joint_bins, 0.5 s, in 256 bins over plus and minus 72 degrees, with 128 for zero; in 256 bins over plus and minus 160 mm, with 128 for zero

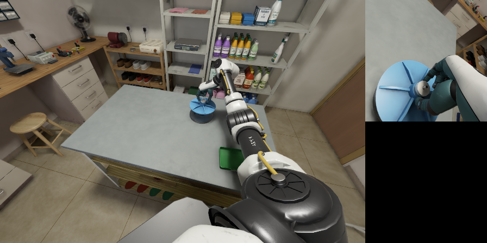R joints 51 43 56 61 -92 -56, 546 -516 969, 0 0 -100, 77 63 0, 22, tips 15 21 124, 15 73 126, 6 43 74, -10 40 66, -22 39 59. Torso joints 358. Base. Head -33 45. Camera 76 -50 1460, 57 -38 -73, -54 -84 1

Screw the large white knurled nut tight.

126 128 130 128 129 130 51 128 132 128 128 124 128 128 128 128 128 128 128 128 128 128 128 128 128 128 128 128
